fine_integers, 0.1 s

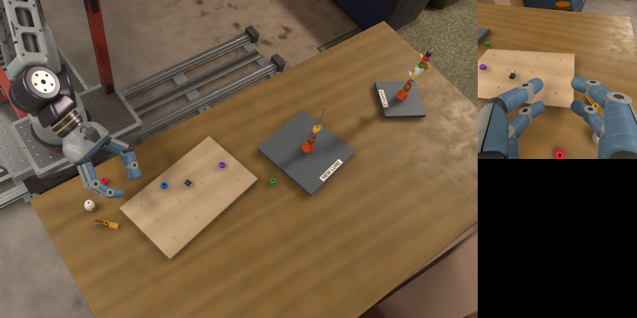R 739 0 76, 78 27 -57, 32 -95 -1, 37, tips 18 -26 147, 18 26 147, -18 27 146, -18 -26 147. Camera 1207 -160 1011, -35 37 -86, 58 81 11
73851,17,7629,-26131,-4277,-13696,3658,1842,-2624,14689,1842,2634,14679,-1842,2670,14642,-1842,-2646,14665

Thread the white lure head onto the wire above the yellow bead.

72873,-5236,6609,-26545,-3773,-13600,3629,1842,-2633,14688,1842,2610,14677,-1842,2627,14694,-1842,-2694,14656
